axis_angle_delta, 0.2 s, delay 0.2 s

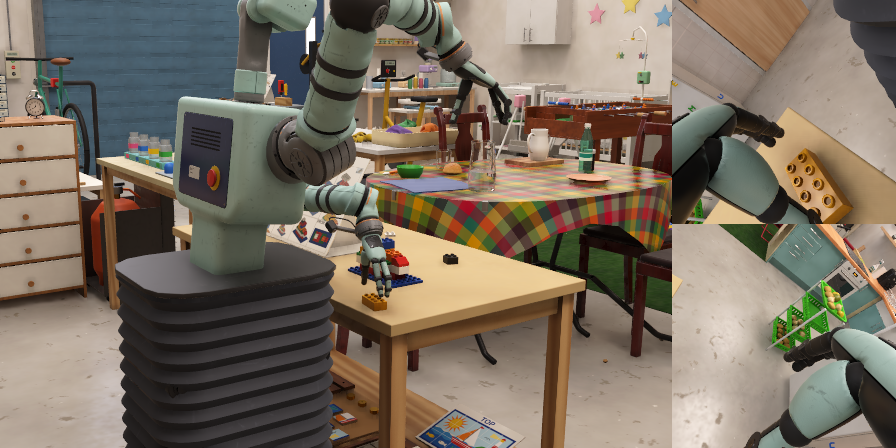R 372 -312 434, 0 0 -100, 91 -42 0, 81, tips 13 -10 103, 18 89 104, 3 90 105. L 306 -66 47, 0 0 -100, 19 98 0, 81, tips 13 11 103, 18 -89 104, 4 -90 105. Base. Camera -724 -1472 563, 54 82 -21, 83 -55 0

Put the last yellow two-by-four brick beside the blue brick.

right position: 0.0 0.0 0.0; thumb: 0.0 0.0 0.0; index: 0.0 0.0 0.0
left position: 0.3 0.0 -1.2; rotation: 0.39 -0.19 0.90 1.1; gripper: 7.7; thumb: 0.0 -0.5 0.1; index: 0.0 0.5 0.1; middle: 0.0 0.6 0.0
base: 0.0 0.0 0.0
